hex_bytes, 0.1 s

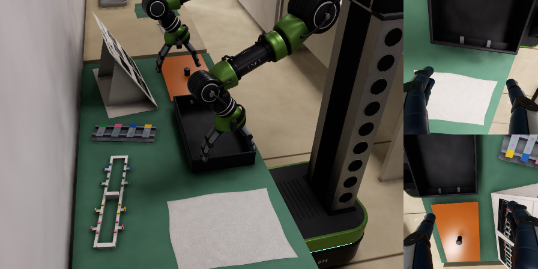R -89 684 1328, 0 100 0, -97 0 -24, 126, tips 0 -75 146, 12 74 147, -12 74 147. L 75 745 908, 0 100 0, 97 0 24, 126, tips 0 75 145, 12 -74 147, -12 -74 147. Base. Camera 864, 0 60 80, 100 0 0

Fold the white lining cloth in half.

800800800800800800000800800800800800800800800800800800800800800800000800800800800800800800800800859898800
